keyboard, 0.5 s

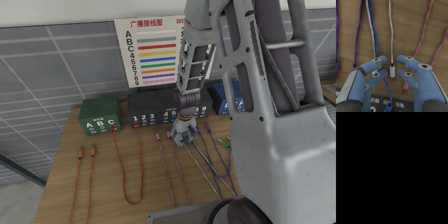R 72 605 398, 3 100 -5, -89 0 -45, 21, tips 18 -18 146, 18 19 147, -18 19 147, -18 -19 146. Base. Head -10 47. Camera 637, 0 73 68, 100 0 0

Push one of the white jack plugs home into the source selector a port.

> a1 f21 w3
